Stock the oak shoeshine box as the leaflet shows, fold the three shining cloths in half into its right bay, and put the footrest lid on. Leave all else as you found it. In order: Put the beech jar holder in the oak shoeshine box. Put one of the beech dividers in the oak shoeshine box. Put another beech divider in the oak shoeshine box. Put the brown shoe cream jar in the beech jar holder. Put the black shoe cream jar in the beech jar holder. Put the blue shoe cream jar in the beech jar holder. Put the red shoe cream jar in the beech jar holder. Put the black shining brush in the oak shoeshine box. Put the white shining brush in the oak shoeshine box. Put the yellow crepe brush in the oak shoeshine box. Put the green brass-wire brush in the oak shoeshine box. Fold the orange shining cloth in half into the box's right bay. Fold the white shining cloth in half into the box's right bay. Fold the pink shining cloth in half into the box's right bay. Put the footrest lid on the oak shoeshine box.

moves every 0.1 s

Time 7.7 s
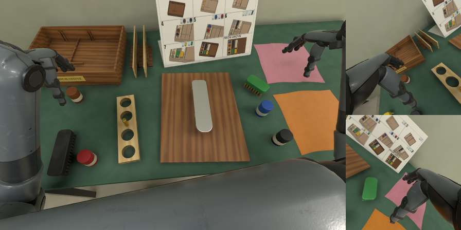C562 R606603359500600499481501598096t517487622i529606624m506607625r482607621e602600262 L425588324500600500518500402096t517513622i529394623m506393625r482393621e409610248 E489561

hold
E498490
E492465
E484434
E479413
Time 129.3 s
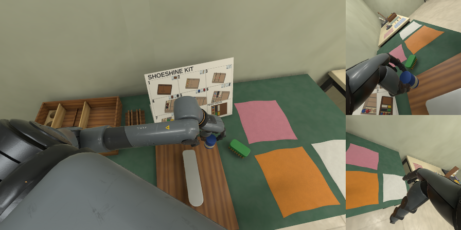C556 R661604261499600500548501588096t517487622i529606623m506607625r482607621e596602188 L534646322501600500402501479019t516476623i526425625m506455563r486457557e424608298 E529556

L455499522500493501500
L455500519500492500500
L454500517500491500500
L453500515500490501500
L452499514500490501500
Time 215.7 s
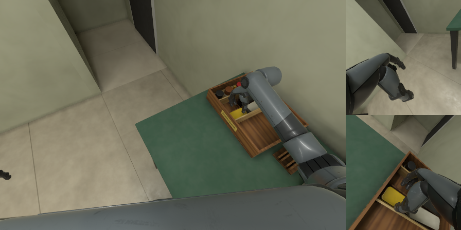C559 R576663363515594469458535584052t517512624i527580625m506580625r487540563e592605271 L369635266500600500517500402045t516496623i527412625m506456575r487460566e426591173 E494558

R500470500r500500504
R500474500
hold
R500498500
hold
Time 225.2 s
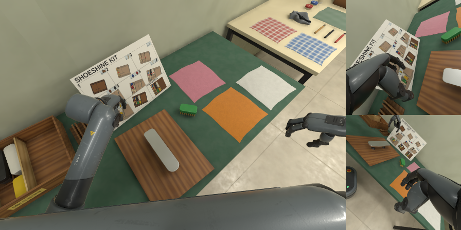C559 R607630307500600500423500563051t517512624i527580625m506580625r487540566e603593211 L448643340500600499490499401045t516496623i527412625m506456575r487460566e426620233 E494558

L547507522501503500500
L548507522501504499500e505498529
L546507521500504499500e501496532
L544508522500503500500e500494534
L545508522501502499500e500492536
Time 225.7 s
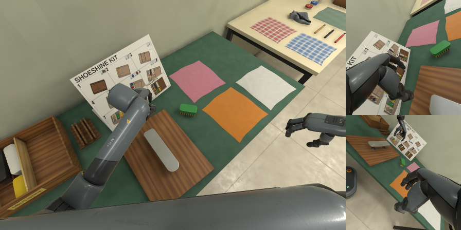C559 R607630307500600500423500563051t517512624i527580625m506580625r487540566e603593211 L473647352500600499484499401045t516496623i527412625m506456575r487460566e430619250 E494558

L544510522501502499500e502490536
L545511521e504487538
L546513520e504483540
L544515519500501499500e506481541
L540515517e510481537
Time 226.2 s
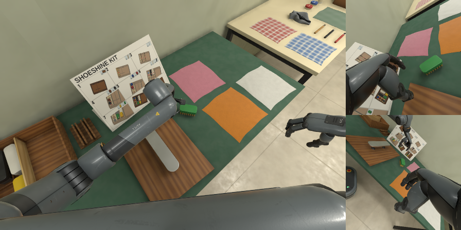C559 R607630307500600500423500563051t517512624i527580625m506580625r487540566e603593211 L497654363499600500481500402045t516496623i527412625m506456575r487460566e433611271 E494558

L536514514e516484528
L528511511
R500500500 L520508507
L511504503
hold
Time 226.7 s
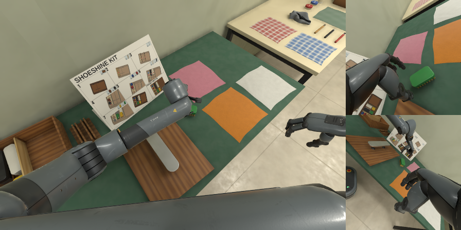C559 R607630307500600500423500563051t517512624i527580625m506580625r487540566e602593211 L511659368500600500481500402045t516496623i527412625m506456575r487460566e441606280 E494558

hold
hold
hold
hold
Lt500502500i500497500m500500504
Lt500507501i501492501m500498521
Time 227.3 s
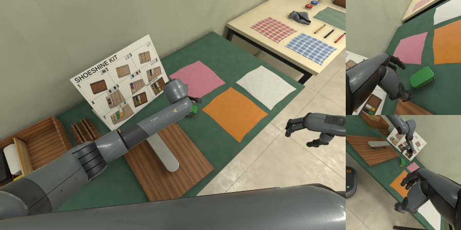C559 R607630307500600500423500563051t517512624i527580625m506580625r487540566e603593211 L511659368500600500481500402046t516496623i527411625m506456575r487460566e441606280 E494558

Lt500512500i501486500m500477542
Lt501513498i501486498m500445543
Lt501510498m500446528
Lm500460508
Lm500482500
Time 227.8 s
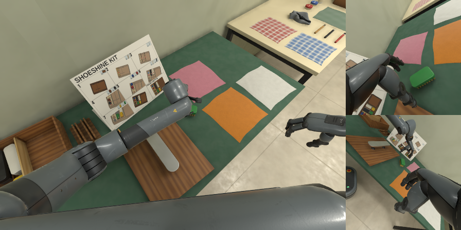C559 R607630307500600500423500563051t517512624i527580625m506580625r487540566e603593211 L511659368500600500481500402096t517512622i529395624m506401626r487460566e441606280 E494558

hold
hold
L502502501t500499501i500503501m500500499
L504505502t500494502i499511501m500506500
L507509502500501500500t500488502i498516501m500512500
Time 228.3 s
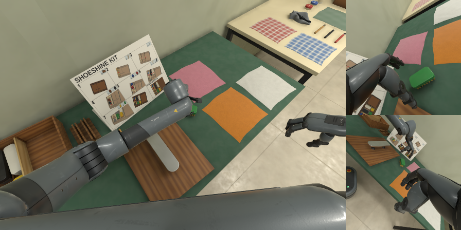C559 R607630307500600500423500563051t517512624i527580625m506580625r487540566e603593211 L511660368500600500481500402096t517512622i529399625m506395624r487460566e442606280 E494558

L508511502t500486501i499513500m500512500
L508513502t500489500i500504500m500512500
L507515501t499500500i500501500m500501500
L505516501t500493501i500505500m500505500r500500499
L503517501500501500500t500499500i500501500m500501500r500500501
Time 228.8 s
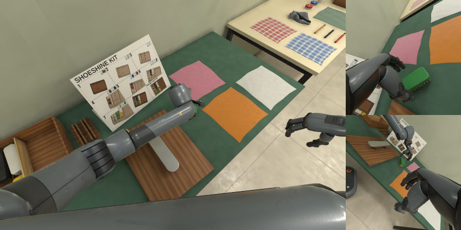C559 R607630307500600500423500563051t517512624i527580625m506580625r487540566e603593211 L515667369500600500480500402073t517499624i527411625m506408625r487460566e448605281 E494558

L502516500t500491500i500502500m500504500r500500499
L501514500t500487499i500504500m500506499r500500497
L500511500t500502499i500499500m500501500r500500501
L500508500t500504499i500498500r500500501
Lt500507500r500500502
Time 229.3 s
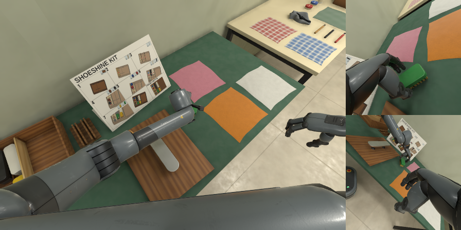C559 R607630307500600500423500563051t517512624i527580625m506580625r487540566e603593211 L516674369500600500479500402063t517493624i527413625m506412624r487460566e451605281 E494558

hold
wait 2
Lt500497500i500503500m500503500
Lt500495500i500505500m500505500
Lm500505500
Lt500496500i500505500m500505500
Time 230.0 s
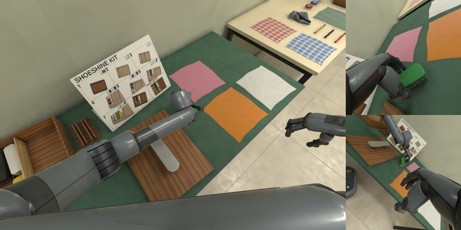C559 R607630307500600500423500563051t517512624i527580625m506580625r487540566e603593211 L516674369500600500479500402058t517491624i527416625m506416625r487460567e451605281 E494558

Lt500496500i500505500m500505500
Li500505500m500505500
Lt500496500i500505500m500505500
Lt500496500i500505500m500505500
Lt500496500i500505500m500505500
